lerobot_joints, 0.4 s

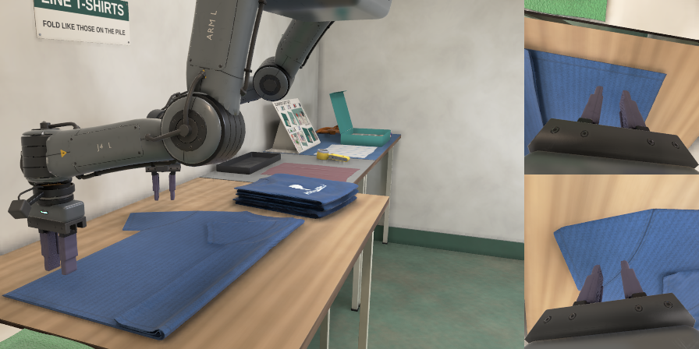R joints 30 12 -18 50 -56 -67 -59, 535 -221 75, 0 0 -100, -84 -54 0, 33. L joints 2 6 5 83 -50 -83 -45, 416 260 70, 0 0 -100, 100 0 0, 32. Torso joints 635. Base. Camera -273 852 423, 41 -89 -21, -91 -42 0
{"right_j1.pos": 30.3, "right_j2.pos": 11.6, "right_j3.pos": -18.2, "right_j4.pos": 50.0, "right_j5.pos": -55.7, "right_j6.pos": -67.0, "right_j7.pos": -58.6, "right_grip.pos": 35, "left_j1.pos": 1.9, "left_j2.pos": 6.0, "left_j3.pos": 4.7, "left_j4.pos": 83.0, "left_j5.pos": -49.8, "left_j6.pos": -82.7, "left_j7.pos": -45.3, "left_grip.pos": 34, "t1.pos": 635.3, "forward.pos": 0.0, "left.pos": 0.0, "turn_left.pos": 0.0}

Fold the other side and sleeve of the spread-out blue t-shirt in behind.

{"right_j1.pos": 29.9, "right_j2.pos": 11.6, "right_j3.pos": -18.1, "right_j4.pos": 50.5, "right_j5.pos": -55.9, "right_j6.pos": -67.2, "right_j7.pos": -58.3, "right_grip.pos": 35, "left_j1.pos": 1.5, "left_j2.pos": 6.0, "left_j3.pos": 4.8, "left_j4.pos": 83.2, "left_j5.pos": -49.9, "left_j6.pos": -82.7, "left_j7.pos": -45.2, "left_grip.pos": 34, "t1.pos": 635.3, "forward.pos": 80.2, "left.pos": 0.0, "turn_left.pos": 0.0}
